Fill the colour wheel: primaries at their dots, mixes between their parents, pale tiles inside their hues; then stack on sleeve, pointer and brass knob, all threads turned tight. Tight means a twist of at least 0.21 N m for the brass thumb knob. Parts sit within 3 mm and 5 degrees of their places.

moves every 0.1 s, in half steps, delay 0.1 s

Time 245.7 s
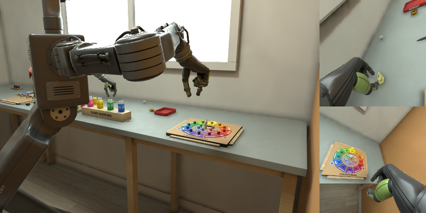C514 R529540459500600500586500550013t515527624i515567625m507544574r490540566l478539560e490505373 L412581671500600500404500471012t515472625i515433625m506457574r490460566l478461560e356520600

L503522493500502500500
L504526495
L502524496
L501518497t500494500i501505500
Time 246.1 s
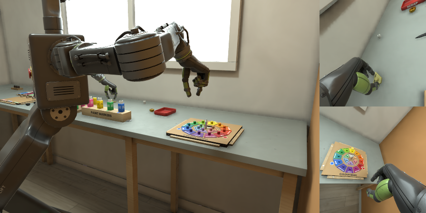C514 R529540459500600500586500550013t515527624i515567625m507544574r490540566l478539560e490505373 L413587670500600500404500472012t515472625i515433625m506457574r490460566l478461560e357522600

L499510498
Lt499494500i500505500
L499498498t500495500i500505500
Lt500495500i500505500
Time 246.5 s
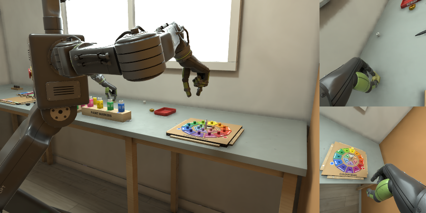C514 R529540459500600500586500550013t515527624i515567625m507544574r490540566l478539560e490505373 L413589670500600500404500472003t515466625i516439626m506457574r490460566l478461560e358524600

Lt500495500i501505500
Lt500496499i500504499
Lt501492497i501508497m500500497r500500498l501499498
Lt501491496i501509496r500500497
L502494496t501495498i501504498m500500497l501500497
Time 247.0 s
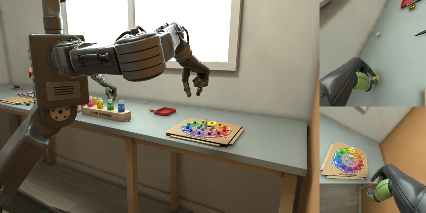C514 R530540459500600500586500550013t515527624i515567625m507544574r490540566l478539560e490505373 L412589670500600500404500472000t515464625i516441626m506456573r490460565l479461558e358524600

L508468490m500500497r500500497l500500498
L518442480t500496499m500500497r500500497l500500498
L542430454500502500500m500500497l500499498
L568438427
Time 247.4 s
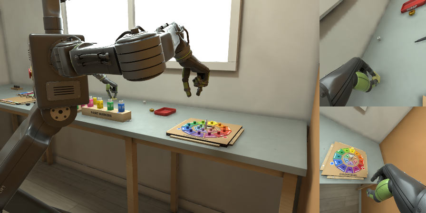C514 R529540459500600499586500550013t515527624i515567625m507544574r490540566l478539560e490505373 L416582667500600500404500472001t515464624i516441625m506456569r491460561l479460556e355520600

L584462403500504500500
L590484390
L586496383t501494498r499499499
L581498382499504498500t501493498i501506499m500500499l500500499
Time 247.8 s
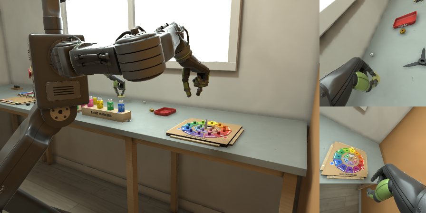C514 R530540459500600499586500550013t515527624i515567625m507544574r490540566l478539560e490505373 L434575647500600501403500474001t515464624i516441625m506456568r490460561l479460555e350515599

L576498378t501492497i501507498m500500498r500499498e513504506
L569496377497504499500i501508498m500500497r500499498l500499498
L563496379t501492497i501508497r500499498
L560500378500502500500t501492498m500499498r500499498l500499498
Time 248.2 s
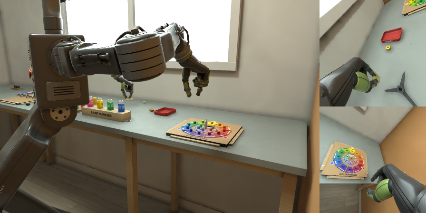C514 R530540459500600499586500550013t515527624i515567625m507544574r490540566l478539560e490505373 L450575621500600500403500477000t515464624i516441625m506456565r490458558l478459553e353516600

L555498381500502500500m500499498r500499498
L552498385500504500500
L551498398
L545498412497502499500
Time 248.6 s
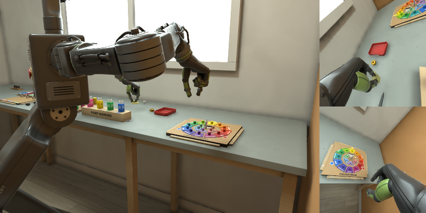C514 R530540459500600500586500550013t515527624i515567625m507544574r490540566l478539560e490505373 L462575596500600501402500479001t515464624i516441625m507455563r490457556l478458551e361523601

L535498435t501493498i501506498
L524498455500502500500t501495499i500504499m500500501r500500501
L512498474t501496499i500503499m500501502r500501502l501501502
L504498488m500501503r500501503
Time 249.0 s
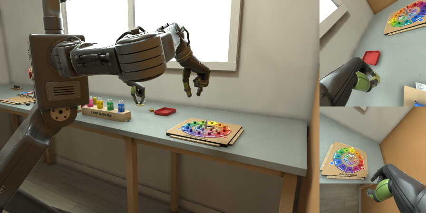C514 R530540459500600500586500550013t515527624i515567625m507544574r490540566l478539560e490505373 L470575583500600500402500480001t515464624i516441625m507455564r490457557l478458551e372530602

Lm500501503l501501502
hold
hold
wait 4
L497500499 B502496500
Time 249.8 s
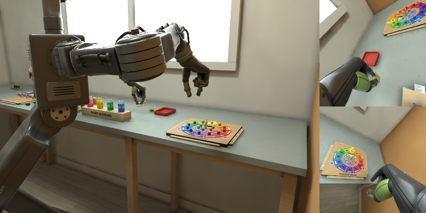C514 R530540459500600500586500550013t515527624i515567625m507544574r490540566l478539560e490505373 L470575582500600500402500480000t516464624i516440625m507456567r490458559l479460554e374531602

B509486500
B517472500
L509498495 B523462500
B525459500
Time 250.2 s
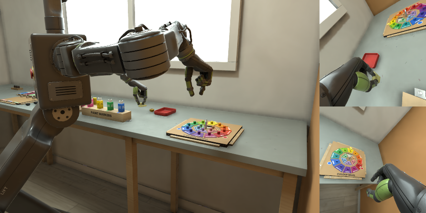C514 R534539456501600499586499550013t515527624i515567625m507544574r490540566l478539560e496505369 L474575580501600500402501480000t516464624i516440625m507456567r490458559l479460554e379531598

B523463501
B516474501
B507489500
hold
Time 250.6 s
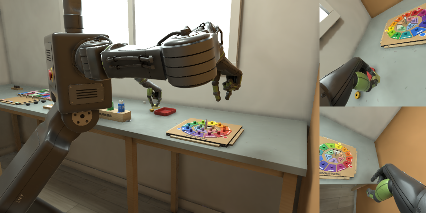C514 R554542446499600500586501550013t515527624i515567625m507544574r490540566l478539560e512505361 L494576569499600501402500480000t516464624i516440625m507456567r490458560l479460554e395531589

hold
hold
hold
hold
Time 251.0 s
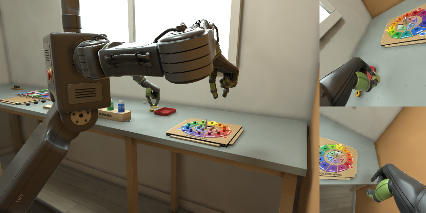C514 R550540448501600499586500551013t515527624i515567625m507544574r490540566l478539560e512505361 L491575571501600500402501480000t516464624i516440625m507456567r490458560l479460554e395530589

hold
Lt500496499i501505499m500500501r500500501l500500501
hold
hold
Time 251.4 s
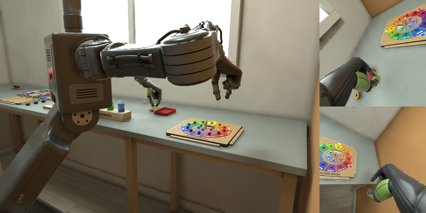C514 R552541446500600500586500550013t515527624i515567625m507544574r490540566l478539560e512505361 L493575570500600500402500480000t516464624i516440625m507457567r490458560l479460554e396531589

L506470494
L519442484
L543430463502502499500
L568434443503504498500
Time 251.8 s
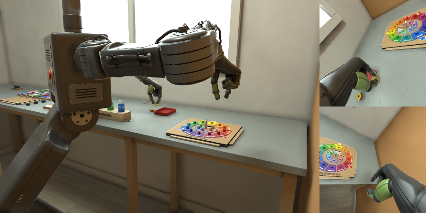C514 R552540447500600500586500550013t515527624i515567625m507544574r490540566l478539560e512505361 L494570569500600500402500480000t515464624i516441625m507457568r490458560l479460555e398530590

L591456427505504497500
L602482418508504498500
L607494413e634514455
R497498499 L604496412505502497500e626504446
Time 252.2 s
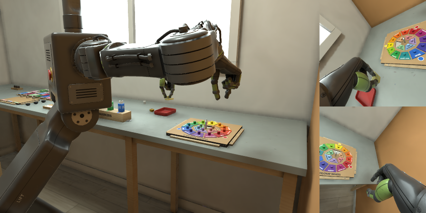C514 R552540447500600499586500550013t515527624i515567625m507544574r490540566l478539560e512505361 L513561554502600503401502483000t515464624i516441625m507457568r490458560l479460555e424534586

L604496412506504494500e616500437
L603498415506504494500t500494498i501506498m500500499r500500499l500500499e607496429
L597500421504504495500t500493498i501507498m500499498
L591506427504504495500t500492498r499499498l500499498
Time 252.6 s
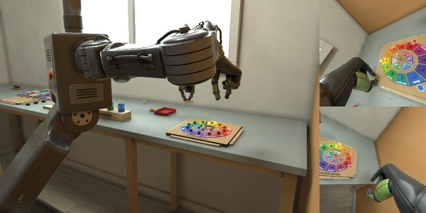C514 R552540446500600500586500550013t515527624i515567625m507544574r490540566l478539560e512505361 L536560536504600507401505486000t515464624i516441625m507456568r490458560l478460555e450533572

L575528442504502495500t501491497i501508497m500499498r499499498
L557550454502502496500m500500497r500499497l500499498
L536570471
L520578483t501492498m500500498
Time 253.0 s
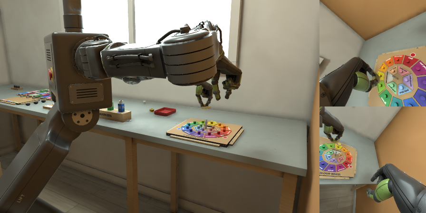C514 R552541446500600500586500550013t515527624i515567625m507544574r490540566l478539560e512505361 L554566522505599510401506488000t515463624i516441625m507455565r490457558l478458552e464534557

L508570493
L502552499501500497500t501493498i501507498e496520493
L497530502t501496499i500504499m500500501r500500501
L497514502m500500503r500501502l501501502
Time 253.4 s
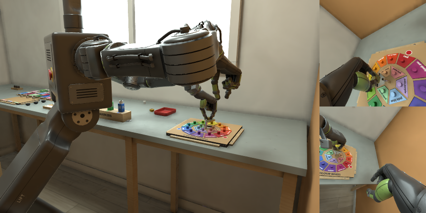C514 R552541447500600500586500550013t515527624i515567625m507544574r490540566l478539560e512505361 L557581519506599511401507488000t515463624i516441625m507455563r490457557l478458551e464540553

Lm500501504r500501502
Lr500501502l501501502
hold
hold
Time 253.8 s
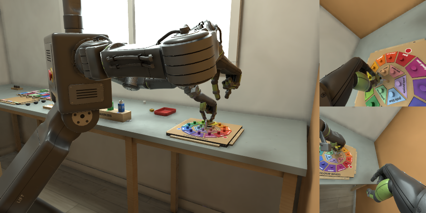C514 R552540446500600500586500550013t515527624i515567625m507544574r490540566l478539560e512506361 L557583519507599511401508488000t515464624i516441625m507456567r490459559l479460554e464541553

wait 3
L497502499500502500500
L497508499
L497510499499502503500
L499508498
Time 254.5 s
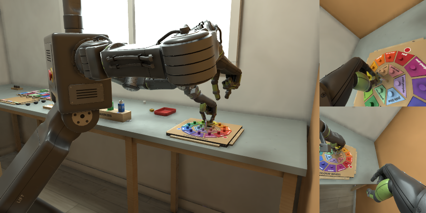C514 R552541446500600500586500550013t515527624i515567625m507544574r490540566l478539560e512506361 L557584519506599511401507489000t515464624i516441625m507456567r490459560l479460554e464541553

L499508498
L496508498501500497500
L493504497
L493500497500500500500
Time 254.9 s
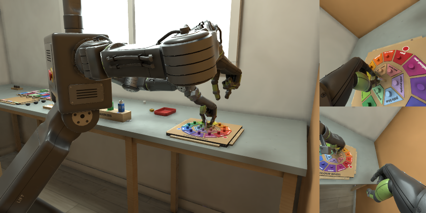C514 R552541446500600500586500550013t515527624i515567625m507544574r490540566l478539560e512506361 L557586519506599511401507490000t515464624i516441625m507456567r490459560l479460554e464542552

L498500501491500505500
L500502504483500510500
L501502506485500509500
L500502504490500506500
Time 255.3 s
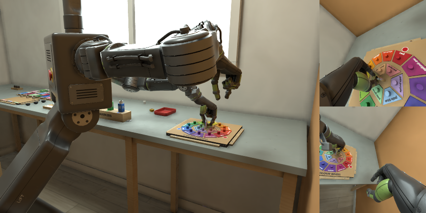C514 R552541446500600500586500550013t515527624i515567625m507544574r490540566l478539560e512506361 L557587519501600503401502489000t515463624i516440625m507456567r490459560l479460554e464542552

L499500503
hold
hold
Lt500498499i500503499
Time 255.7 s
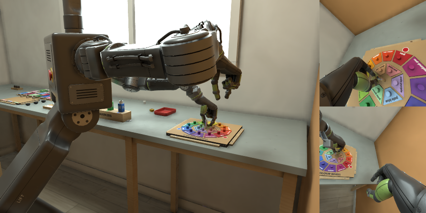C514 R552540446500600500586500550013t515527624i515567625m507544574r490540566l478539560e512506361 L557588519500600500401500489000t515464624i516440625m507456567r490459560l479460554e464542552

L497498502500498500500t499500500i500501500
Lt500502500i500498500
L497492502t500504500i499496500
L492468510i499496500
L485442521t500504500m500500501r500500501
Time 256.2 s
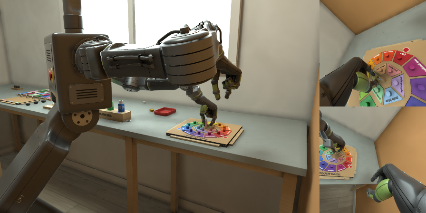C514 R552541446500600500586500550013t515527624i515567625m507544574r490540566l478539560e512506361 L557587519499600500401499489005t515467624i515438625m507456567r490459560l479460554e464542552

L467432550500494500500t500503500i500499500m500501503r500501503l500501502
L449436582500488500500t500506500i500496500m500501504r500502503l500501504e460476566
L435458606500484500500t500506500i500495500r500502503l500501504e441482577
L428482617500480500500t500505500m499500502r500500502l500500502
